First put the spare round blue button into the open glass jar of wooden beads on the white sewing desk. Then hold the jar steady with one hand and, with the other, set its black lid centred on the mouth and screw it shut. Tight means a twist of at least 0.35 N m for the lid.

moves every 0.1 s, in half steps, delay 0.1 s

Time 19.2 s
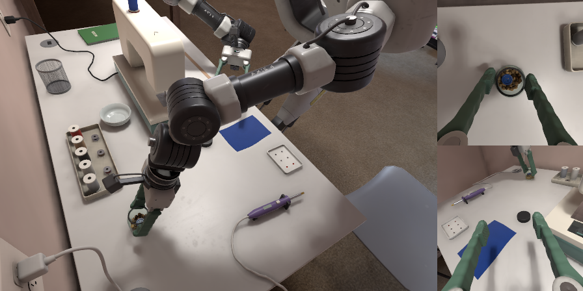C548 R522625419481534408402500520081e469579507 L468646317464593489471500596054e561550350

hold
hold
hold
hold
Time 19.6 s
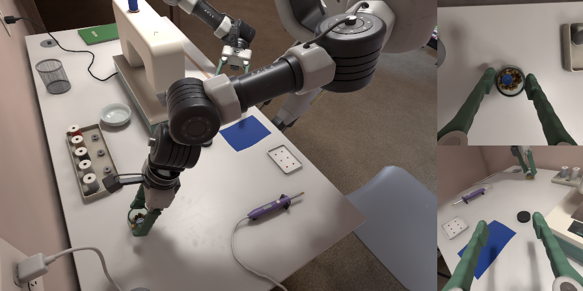C548 R522625419481534408402500520081e469579507 L468646317464593489471500596054e561550350

hold
hold
hold
hold
hold
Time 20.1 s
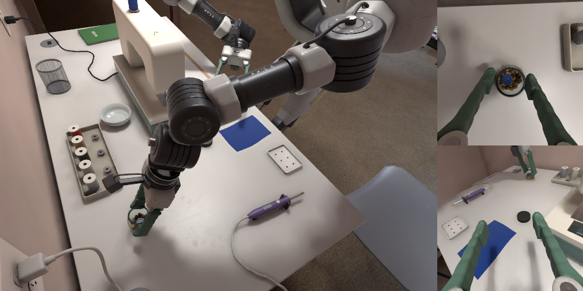C548 R522625419481534408402500520081e469579507 L468646317464593489471500596054e561550350

hold
hold
hold
hold
